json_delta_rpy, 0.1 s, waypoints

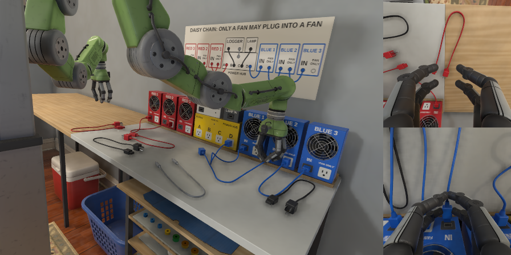R 585 -348 53, -1 0 -100, 0 100 0, 0, tips 18 -3 146, 18 6 148, -18 15 146, -18 -16 145. L 370 454 156, 9 1 -100, 0 100 1, 34, tips 18 25 147, 18 -25 147, -18 -25 147, -18 25 147. Base. Camera -188 -612 344, 74 62 -26, 65 -75 9

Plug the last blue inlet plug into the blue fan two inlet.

{"right": {"position": {"x": 6.4, "y": 1.1, "z": -0.4}, "thumb": {"thumb_x": -0.1, "thumb_y": 28.8, "thumb_z": -19.6}, "index": {"index_x": 0.0, "index_y": -41.7, "index_z": -32.4}, "middle": {"middle_x": 0.0, "middle_y": -39.2, "middle_z": -24.5}, "ring": {"ring_x": 0.0, "ring_y": 38.8, "ring_z": -23.5}}, "left": {"position": {"x": -0.1, "y": 0.4, "z": -0.2}, "thumb": {"thumb_x": 0.0, "thumb_y": 0.4, "thumb_z": 0.6}, "index": {"index_x": 0.0, "index_y": 0.0, "index_z": 0.3}, "middle": {"middle_x": 0.0, "middle_y": -0.5, "middle_z": 0.1}, "ring": {"ring_x": 0.0, "ring_y": 0.2, "ring_z": 0.0}}, "base": {"forward": 0.0, "left": 0.2, "turn_left": 0.0}}
